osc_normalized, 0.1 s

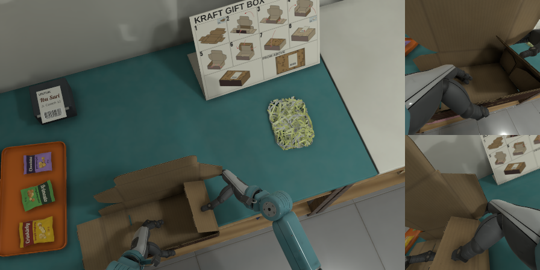R 504 -118 94, 8 90 -42, 96 -18 -22, 94, tips 20 -8 123, 22 96 127, 4 106 125. L 412 25 37, -12 -64 -76, -97 -9 23, 84, tips 18 -6 124, 21 -106 124, 4 -105 126. Base. Camera 185 -13 1338, 36 -12 -93, -30 -95 0

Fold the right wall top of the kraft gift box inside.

[-0.006, -0.029, -0.017, -0.031, 0.043, -0.162, -0.88, -0.010, -0.003, -0.001, 0.000, 0.000, 0.000, 0.000, 0.000, 0.000, 0.000, 0.000, 0.000, 0.000, 0.000, 0.000, -0.74, 0.000, 0.000, 0.000, 0.000, 0.000, 0.000, 0.000, 0.000, 0.000, 0.000, 0.000, 0.000]
